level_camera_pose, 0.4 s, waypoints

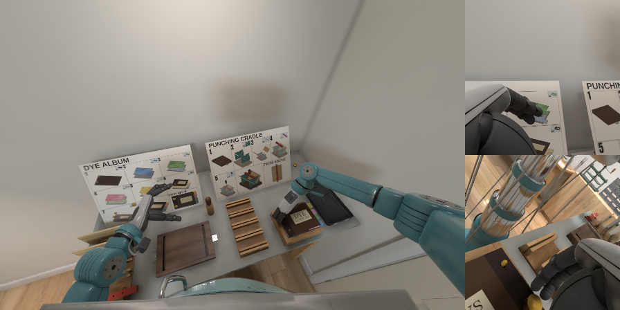R 211 642 277, 0 100 1, -83 0 -56, 27, tips 15 26 124, 24 67 125, 7 68 125. L -202 486 253, 58 63 51, 42 31 -85, 96, tips 15 12 123, 21 -106 124, 4 -106 125. Base. Camera 716, 0 72 70, 100 0 0
R553661319500600501417500444027t500500500i500500500m500500500 L450621313558563551542531415096t500500500i500500500m500500500 B500500500

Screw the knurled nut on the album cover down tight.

R552661319500600501495501400027
